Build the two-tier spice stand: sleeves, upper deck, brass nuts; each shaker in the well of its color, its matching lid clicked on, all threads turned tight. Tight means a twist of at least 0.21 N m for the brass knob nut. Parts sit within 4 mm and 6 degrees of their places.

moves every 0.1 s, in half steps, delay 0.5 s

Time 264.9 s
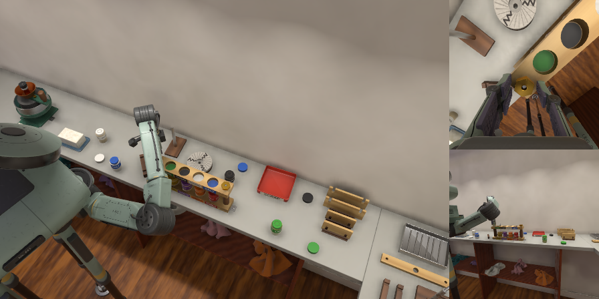C553 R431810478502600501541500409044e444776392

R500500500500390500500e500500500
R500500500500388500500e498498499
R500500500500392500500e502502501
R500500500500392500500e498496499
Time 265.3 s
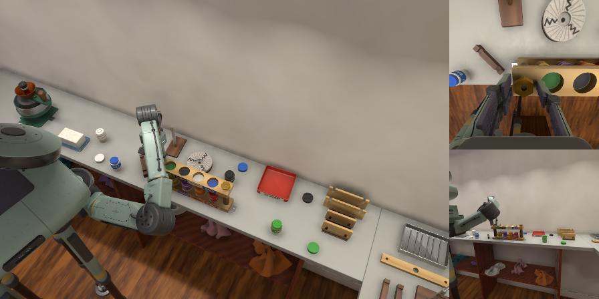C553 R432810478500600500594500467044e444776392

R500500500500392500500e496494498
R498500499500390500500e496494498
R500500500500388500500e498498499
R500500500500390500500e502504501
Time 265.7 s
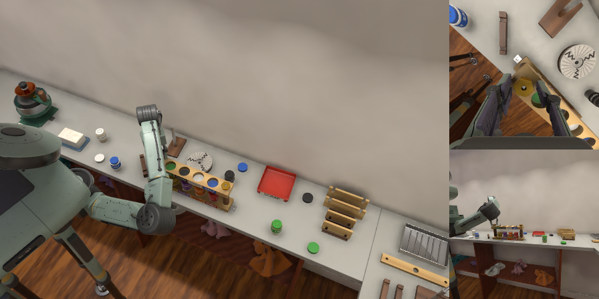C553 R432810478500600500584500554044e444777393

R500500500500390500500e504506502
R500500500502390501500e499500497
R500500500500390500500e499498497
R500500500500396500481e505508503
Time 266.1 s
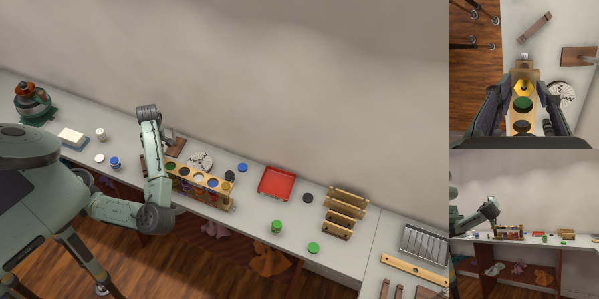C553 R431810478500600500529500596044e444776393

R500500500500434500500
R500500500500474500500
hold
hold
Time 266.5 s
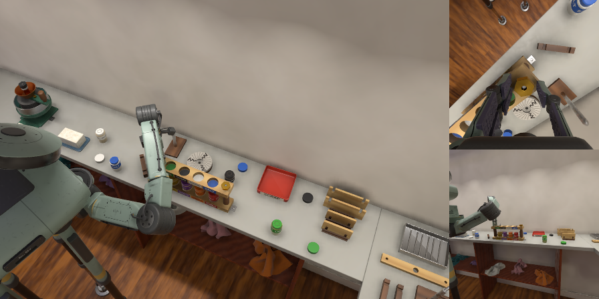C553 R432810478500600500444500583044e444776393

R502500501500502500500
hold
R502500501500502500493
R500500500500500500504
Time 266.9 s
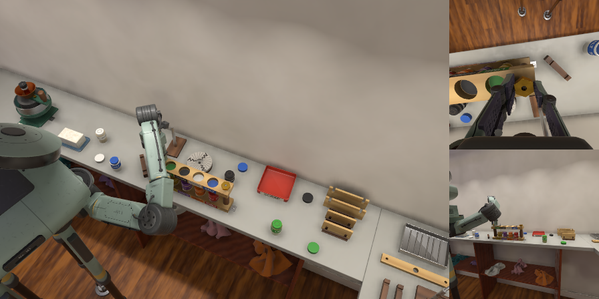C553 R431810478500600500415500553033e445778394

hold
hold
hold
hold
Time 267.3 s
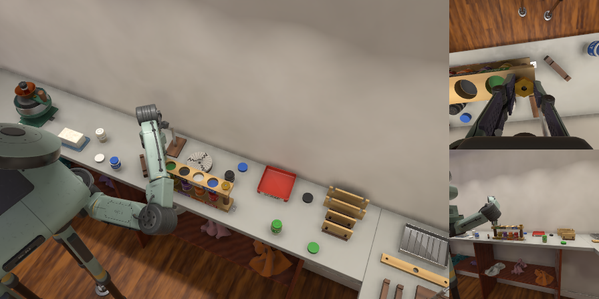C553 R431810478500600500416500554031e445778394

R502500501500548500500e478466486
R502500501500598500500
R502500501500618500500e471456483
R502500501500620500500e489484494
R500500500500618500500e500500500
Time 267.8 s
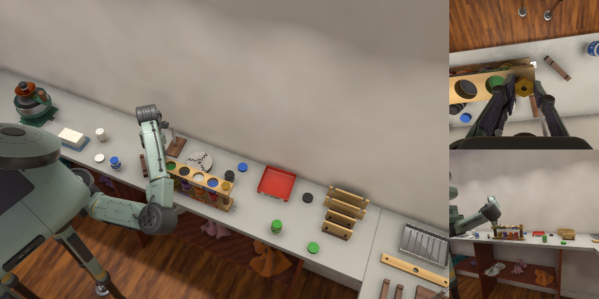C553 R431810478500600500416500554031e445778394

R502500501500622500500e504504502
R502500501500622500500e502502501
R502500501498620499500e496494498
R500500500498620499500e496492500
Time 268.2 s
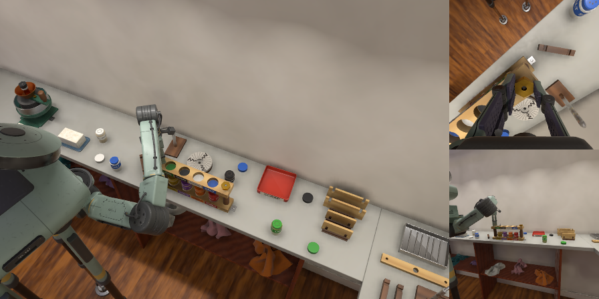C553 R431810478500600500466500594031e440771391

R500500500500620500500e498498499
R500500500500620500500e502502501
R500500500498620499500e504504502
R500500500498618499500e502502501
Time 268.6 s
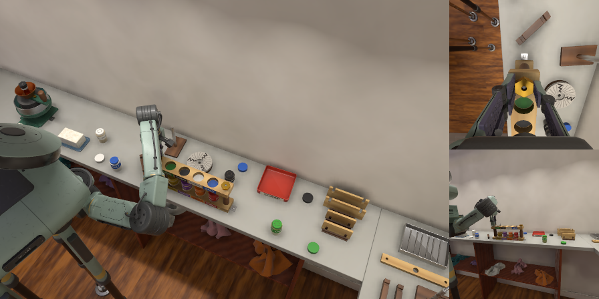C553 R431810478500600500560500580031e440770390

R500500500500618500500e500500500
R500500500500618500500e500498500
R500500500500618500500e500500500
R500500500500620500500e502502501
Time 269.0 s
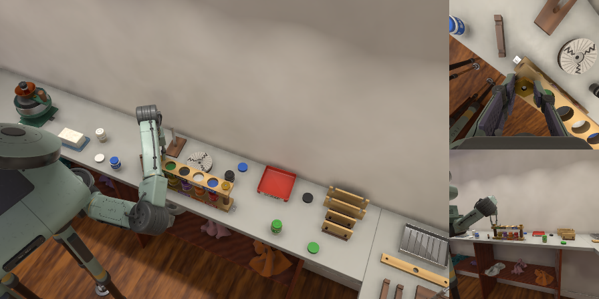C553 R431810478500600500600500505031e440770390

R500500500500618500500e498498499
R500500500500618500500e498496499
R500500500500620500500e498498499
R500500500500620500500e500500500
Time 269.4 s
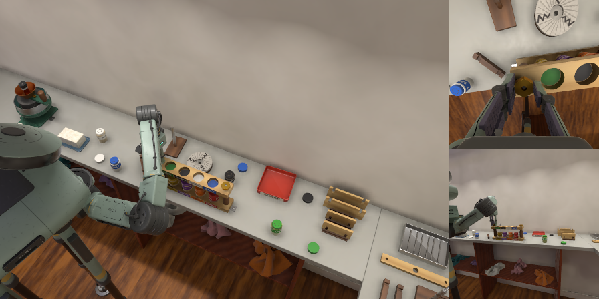C553 R432810478500600500576500435031e440770390

R500500500500622500500e500500500
R500500500500620500500e498498499
R500500500500612500513e497496501
R500500500500572500500
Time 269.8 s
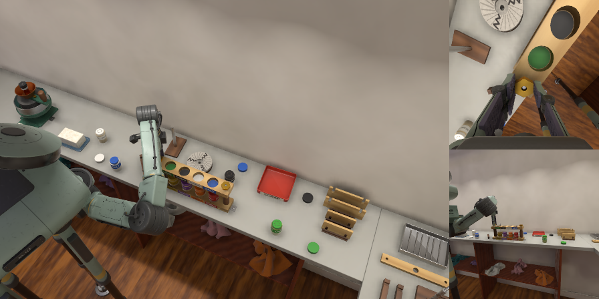C553 R432810478500600500490500401031e440770390

R500500500500526500500
hold
hold
hold
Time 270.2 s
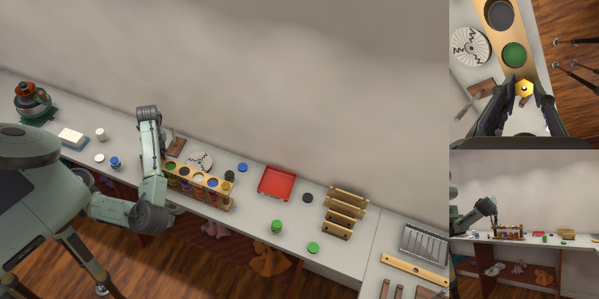C553 R432810478500600500424500435031e440770390

R500500500500492500500
R500500500500452500500
R500500500500408500500e534550517
R499502502500384500500e528542516
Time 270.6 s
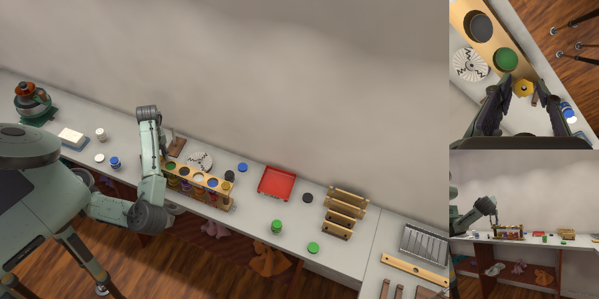C553 R431810478500600500412500453044e439769390

R500502500500382500500e510516507
R500500500500380500500e501500503
R500498500500382500500e498496499
R500500500500380500500e497494501
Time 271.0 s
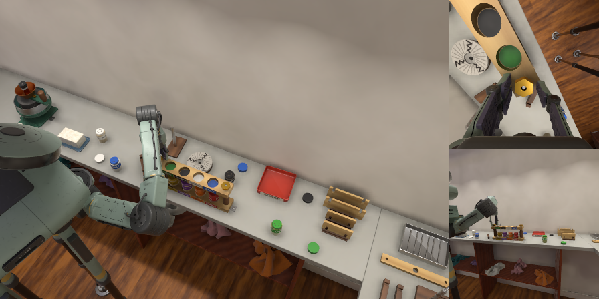C553 R431810478500600500425500433044e441771390

R500500500500382500500e498496499
R500500500500382500500e503504504
R500500500500380500500e503504504
R500500500500378500500e500500500
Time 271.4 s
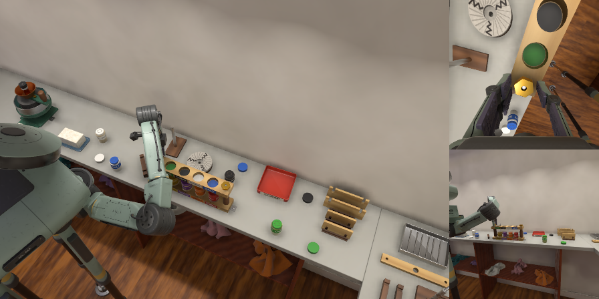C553 R432810478500600500502500400044e444776392

R500500500500380500500e496494498
R500500500500380500500e496494498
R500500500500380500500e498498499
R500500500500380500500e504506502
